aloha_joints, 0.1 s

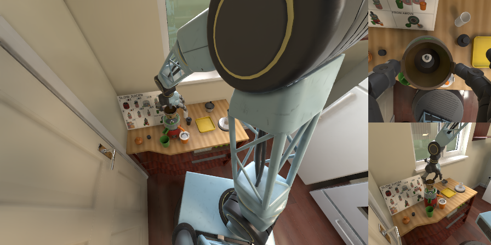R joints -52 18 -11 117 -8 29 117, 548 401 329, 30 10 -95, 38 -93 2, 85, tips 0 -58 176, 30 95 176, 0 50 178, -30 96 175. Torso joints 537. Camera 13 216 920, 59 10 -80, 17 -99 0
[-0.913, 0.306, -0.194, 2.038, -0.147, 0.512, 2.037, 0.56, 0.000, -0.058, 0.176, 0.030, 0.095, 0.176, 0.000, 0.050, 0.178, -0.030, 0.096, 0.175, 0.537]

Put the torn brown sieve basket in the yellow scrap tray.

[-0.909, 0.304, -0.194, 2.038, -0.145, 0.513, 2.031, 0.46, 0.000, -0.041, 0.175, 0.030, 0.095, 0.176, 0.000, 0.026, 0.175, -0.030, 0.094, 0.176, 0.537]
